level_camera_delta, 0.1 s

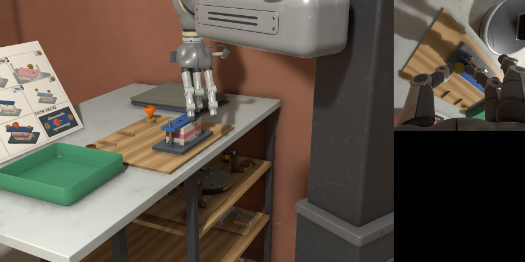R -14 368 1275, 0 100 -2, 21 -2 -98, 21, tips 0 -24 176, 30 95 176, 0 21 178, -30 94 176. Base. Camera 470, -1 33 94, 100 3 0

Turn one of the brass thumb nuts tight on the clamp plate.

R500500499500550500486t500511496i500500500m500487495r500501500 B500500500
